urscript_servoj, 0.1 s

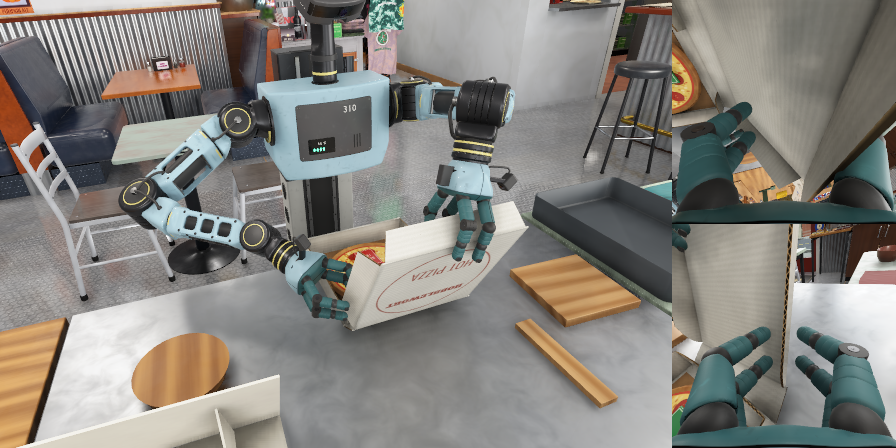R joints 29 62 -50 121 -164 21 -33, 550 -134 111, 79 54 -29, 51 -84 -18, 26, tips 18 -21 131, 19 21 131, -19 21 131, -19 -21 131. L joints 99 12 -79 56 -87 82 42, 628 17 239, 24 -30 -92, 97 1 26, 67, tips 19 42 131, 19 -41 131, -19 -41 131, -19 43 131. Torso joints 631. Base. Camera 1126 -334 622, -83 26 -50, 33 94 -5
servoj([0.4984, 1.0807, -0.8643, 2.1100, -2.8593, 0.3702, -0.5705]) # right
rq_move(195) # right
set_thumb([0.018, -0.021, 0.131]) # right
set_index([0.019, 0.021, 0.131]) # right
set_middle([-0.019, 0.021, 0.131]) # right
set_ring([-0.019, -0.021, 0.131]) # right
servoj([1.7195, 0.2176, -1.3841, 0.9715, -1.5265, 1.4339, 0.7351]) # left
rq_move(102) # left
set_thumb([0.019, 0.042, 0.131]) # left
set_index([0.019, -0.041, 0.131]) # left
set_middle([-0.019, -0.041, 0.131]) # left
set_ring([-0.019, 0.043, 0.131]) # left
set_torso([0.631])
set_base([0.000, 0.000, 0.0000])

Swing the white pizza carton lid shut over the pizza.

servoj([0.4120, 1.0321, -0.7864, 2.1587, -2.8654, 0.4336, -0.6210]) # right
rq_move(191) # right
set_thumb([0.019, -0.023, 0.131]) # right
set_middle([-0.019, 0.022, 0.131]) # right
set_ring([-0.019, -0.022, 0.131]) # right
servoj([1.7159, 0.2213, -1.3855, 0.9793, -1.5283, 1.4297, 0.7380]) # left
set_middle([-0.019, -0.042, 0.131]) # left
set_ring([-0.019, 0.039, 0.131]) # left
set_torso([0.633])
set_base([0.000, 0.000, 0.0003])
